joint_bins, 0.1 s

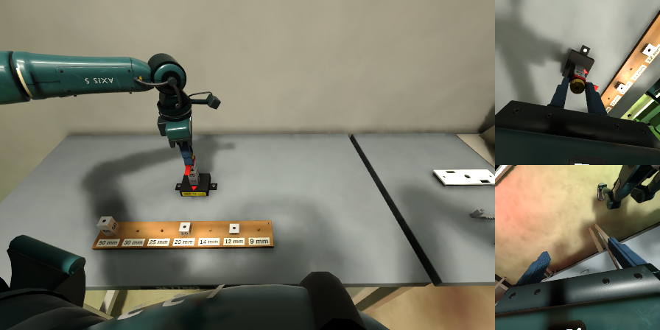R joints 125 -3 62 118 46 95 54, 133 -480 361, 0 0 -100, 0 100 0, 110. L joints 107 58 -113 103 -83 80 -19, 456 296 131, 1 0 -100, -88 -48 0, 32. Torso joints 419. Base. Head 18 44. Camera 107 25 500, 68 22 -70, 30 -95 0

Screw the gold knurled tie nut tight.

128 128 128 128 128 128 128 255 128 129 128 129 127 127 173 75 128 128 128 128 128 128
